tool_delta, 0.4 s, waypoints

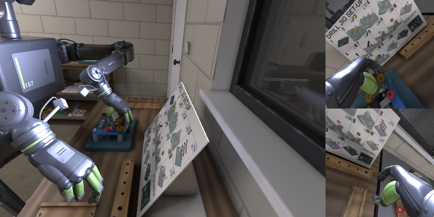R -169 355 286, -1 100 0, 98 1 -22, 50, tips 15 14 124, 24 79 125, 6 79 125, -10 41 66, -21 39 59. L -154 386 621, -1 100 -1, -99 -1 12, 32, tips 15 -23 124, 24 -70 125, 6 -70 125, -10 -40 66, -22 -39 60. Base. Camera 478, 2 43 90, 100 -6 0

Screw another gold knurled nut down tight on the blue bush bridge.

R500500500t500500500i500500500m500500500r500500499l501500499 L500500502501499400499t500500500i500500500m500500500r500500500l500500500 B500500500
